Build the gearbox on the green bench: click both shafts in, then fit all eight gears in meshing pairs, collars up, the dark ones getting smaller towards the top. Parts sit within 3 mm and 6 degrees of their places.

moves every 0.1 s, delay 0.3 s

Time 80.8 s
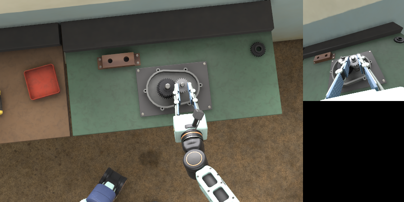C585 R528829287493559580600499509029e564733170

R542510523501511500500e502509513
R541513527501511500500e502515519
R542513528501512500500e502516520
R542513528501512500500e500517524
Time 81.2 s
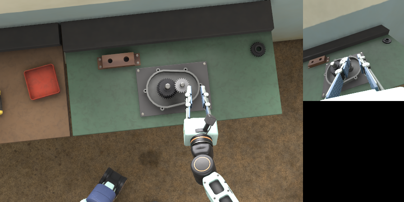C585 R540826285502558582600499499035e564730164

R541514528501512499500e499518525
R541514528501512499500e498517527
R541513528502512499500e497516527
R542514528501512499500
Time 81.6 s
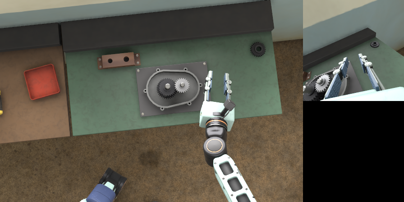C585 R559832297515557581598499482040e565737173

R541515528501512500500
R540512527501511499500
R535512523501510499500
R529510519501509500500
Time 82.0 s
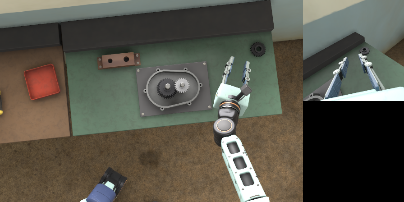C585 R577838309529555578594499466040e563744185

R520507514501506500500
R512504508500504499500
R505501504500502499500
hold
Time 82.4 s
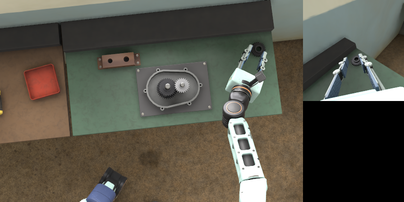C585 R590842318539554575589499454040e560751196

hold
hold
R501503501
R502506503
R503511506
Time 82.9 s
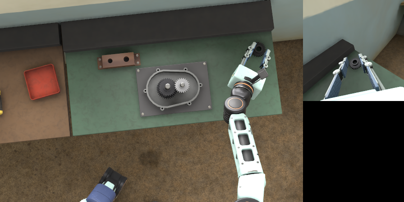C585 R594843320542553574587499451040e559753199

R503514507
R502513504
R501509501
R500504500
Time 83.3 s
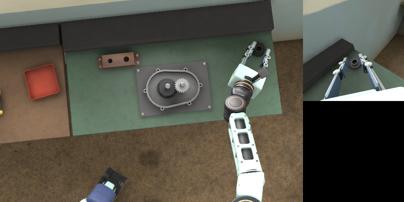C585 R594846321542553574587499451040e558755201

hold
hold
R500499500500500500460
hold
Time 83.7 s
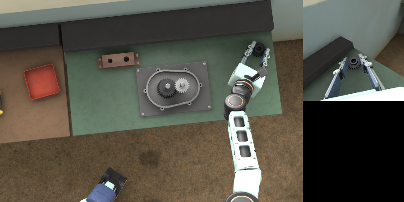C585 R595850322542553574587499451040e557760202

hold
hold
hold
hold
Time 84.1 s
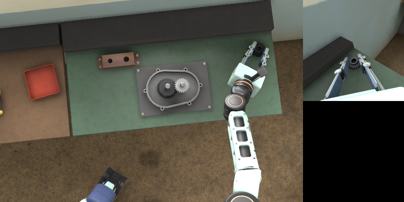C585 R595850322542553574587499451028e557759202

hold
hold
R500495500
R499488500
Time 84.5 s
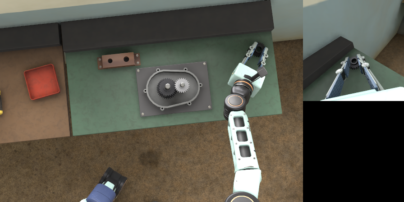C585 R595850322542553574587499451027e557759202

R496476498500499500500
R491467495500497500500
R482461491500495500500
R473460488500492500500
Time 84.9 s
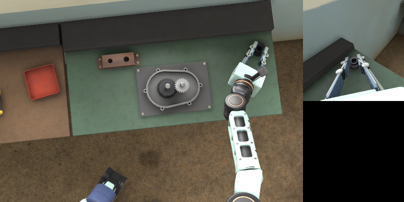C585 R595847322542553574587499451027e558757202

R466463485500491500500
R462467482500489500500
R458474481500488500500
R455479480501487501500
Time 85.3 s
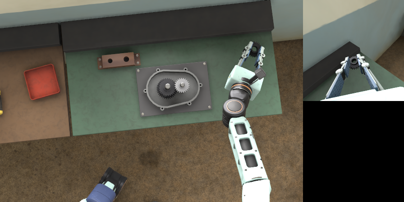C585 R585830318535554577591499459027e561743195

R453486479501487501500e503488477
R452491478500487500500e503492477
R450496478500486500500e503498478
R450498478500486500500e502501481
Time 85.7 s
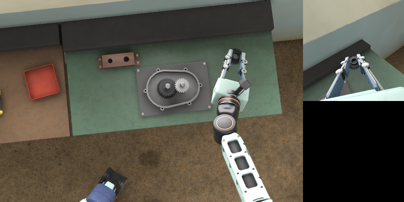C585 R567820310522554582597499475027e563731184

R452500478500486500500e502502482
R452500478500486501500e501502485
R451500477501486501500e501503486
R452500478501487500500e501503488
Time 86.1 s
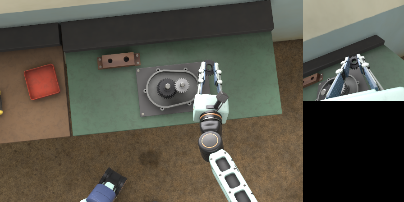C585 R546819301506554584600499494027e564729175

R458501480500489500500e501505490
R465503484499490500500e501506493
R478506490500493500500e501507497
R490508495
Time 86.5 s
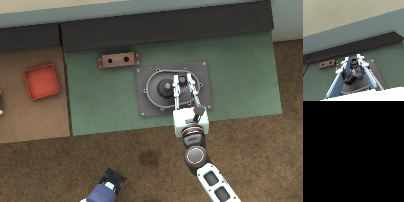C585 R525819291489553584599499514027e564730169

R496505498500499501500
hold
hold
R501505501
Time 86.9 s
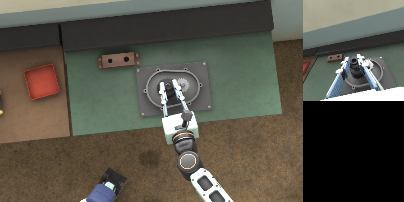C585 R516821288482553583598499522027e564733168

R500511501
R500516500
R500518499
R500515500
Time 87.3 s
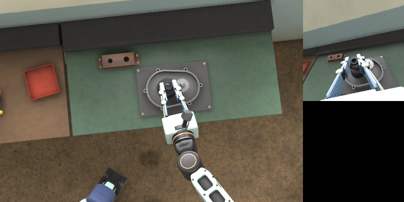C585 R516822288482554582598500522027e564734168

R501511500
R500506499
hold
hold
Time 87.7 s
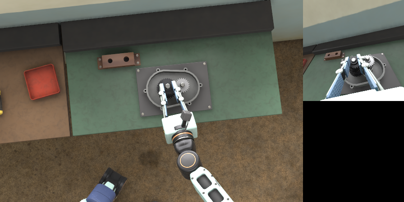C585 R516830288482553583598500522027e565742168

R500502500499500500510
R500502500499500500508
hold
hold
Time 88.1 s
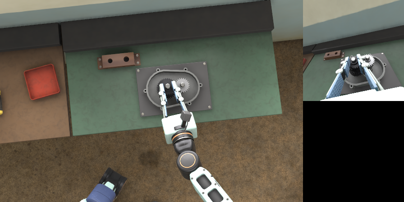C585 R516830288482553583598499522027e565743168

hold
hold
R501498495
R503494490
R505487482
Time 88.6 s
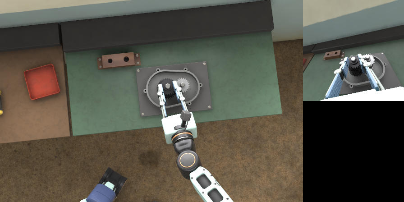C585 R516831288482554582598499522035e565743168

R506481475
R507472471
R506465472500499500525
R505464475
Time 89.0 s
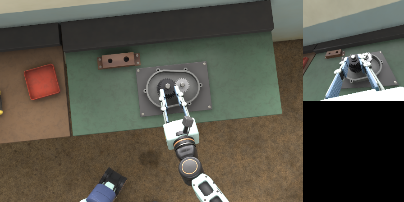C585 R518827282482554582598500522035e565740163

R504469480
R504478486
R502487492501500500500
R501494497
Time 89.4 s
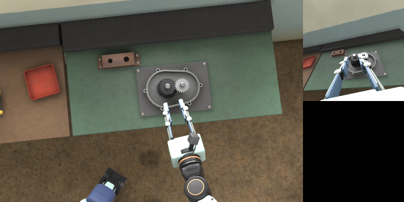C585 R520813270482554582598499522035e561726148

hold
hold
hold
hold
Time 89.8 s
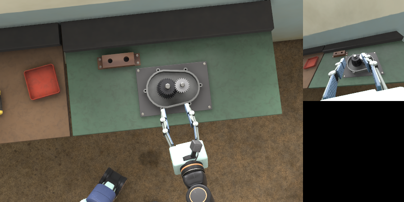C585 R521807267482554582598499522060e558720141

hold
hold
hold
hold
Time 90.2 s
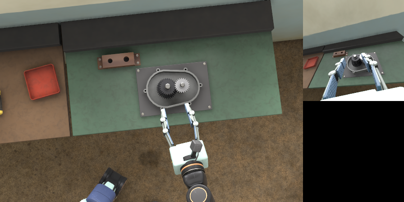C585 R521807267482554582598499522060e558720141

hold
hold
hold
hold
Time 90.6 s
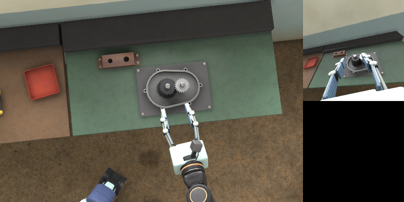C585 R521807267482554582598499522060e558720141

done
